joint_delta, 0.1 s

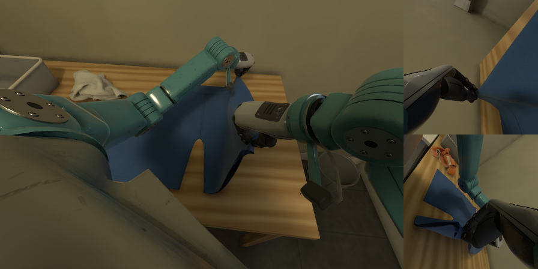R joints 67 2 -58 118 55 -87 -5, 359 122 219, 25 11 -96, -8 99 9, 0, tips 15 30 123, 21 44 124, 7 45 124. L joints 45 29 -18 83 20 -56 -15, 682 356 96, 35 36 -86, -90 39 -21, 0, tips 14 -45 125, 23 -54 127, 4 -42 123. Torso joints 261. Base. Head 43 55. Camera 140 50 526, 42 40 -81, 68 -73 0

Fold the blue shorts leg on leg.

R500500500500501500500500t503526491i497484491m499492495 Lt503484494i497514495m500500500
